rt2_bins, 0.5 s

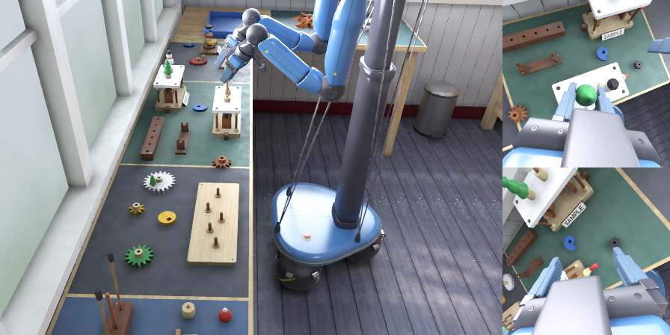R 490 -158 995, 49 7 -87, -44 -84 -31, 94. L 467 82 1046, 47 -27 -84, -49 -87 0, 36. Base. Camera 398 1642 1774, -2 -80 -59, -100 0 3

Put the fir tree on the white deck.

0 128 128 128 128 128 128 0 128 129 117 127 127 128 162 128 128 128
